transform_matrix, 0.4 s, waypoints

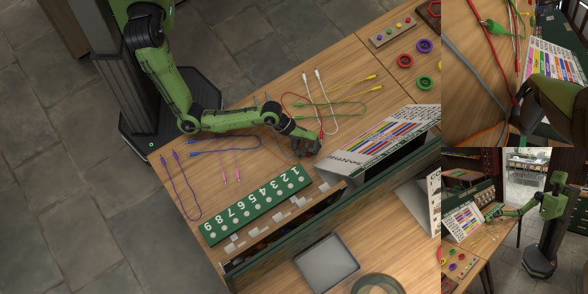R 609 -446 824, 19 -71 -68, 96 26 0, 0, tips 18 37 104, 19 57 107, 6 45 63, -10 43 56. Base. Camera 422 -1060 2512, -7 36 -93, 100 4 -6
matrix: -0.180 0.965 0.191 0.609 0.652 0.263 -0.711 -0.446 -0.737 -0.003 -0.676 0.824; gripper: 0.000; thumb: 0.018 0.037 0.104; index: 0.019 0.057 0.107; middle: 0.006 0.045 0.063; ring: -0.010 0.043 0.056
base: 0.000 0.000 0.000

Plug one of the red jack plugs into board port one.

matrix: -0.164 0.969 0.183 0.609 0.641 0.246 -0.727 -0.446 -0.750 -0.001 -0.662 0.859; thumb: 0.018 0.044 0.102; index: 0.021 0.048 0.103; middle: 0.006 0.045 0.062; ring: -0.010 0.044 0.055
